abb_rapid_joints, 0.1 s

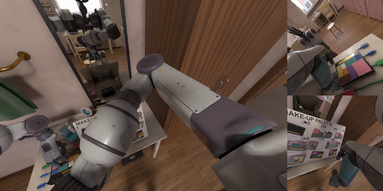R joints 99 -5 -113 136 -111 115 -1, 281 92 217, 1 0 -100, 82 -57 1, 24, tips 24 27 133, 25 89 135, 9 54 92. L joints 88 75 -106 110 107 -77 -138, 410 405 97, 14 -14 -98, 95 31 9, 24, tips 24 -27 134, 25 -90 135, 9 -54 93. Torso joints 539. Base. Camera 145 -18 760, 70 -16 -70, -22 -97 0
T_ROB_R: MoveAbsJ [99.3,-4.7,-112.8,136.4,-110.6,115.3,-1.0], vmax, fine, tool0;
T_ROB_R: g_MoveTo 24.3;
T_ROB_R: Set_thumb [24.0,27.0,133.5];
T_ROB_R: Set_index [24.7,89.4,135.5];
T_ROB_R: Set_middle [8.5,53.9,92.3];
T_ROB_L: MoveAbsJ [88.1,75.5,-106.1,109.9,106.6,-76.7,-138.4], vmax, fine, tool0;
T_ROB_L: g_MoveTo 24.3;
T_ROB_L: Set_thumb [24.1,-27.2,133.6];
T_ROB_L: Set_index [24.7,-89.9,135.4];
T_ROB_L: Set_middle [8.6,-54.0,92.6];
Set_torso [538.7];
Set_base [0.0,0.0,0.0];

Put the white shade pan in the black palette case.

T_ROB_R: MoveAbsJ [99.3,-4.7,-112.8,136.4,-110.6,115.3,-0.9], vmax, fine, tool0;
T_ROB_R: g_MoveTo 24.4;
T_ROB_R: Set_thumb [24.0,27.3,133.5];
T_ROB_R: Set_index [24.5,88.7,135.4];
T_ROB_R: Set_middle [8.5,54.0,92.5];
T_ROB_L: MoveAbsJ [91.0,70.5,-104.4,105.6,108.8,-85.7,-133.3], vmax, fine, tool0;
T_ROB_L: g_MoveTo 24.5;
T_ROB_L: Set_thumb [24.1,-26.8,134.1];
T_ROB_L: Set_index [24.6,-89.9,135.3];
T_ROB_L: Set_middle [8.7,-54.0,92.3];
Set_base [0.1,0.0,0.0];
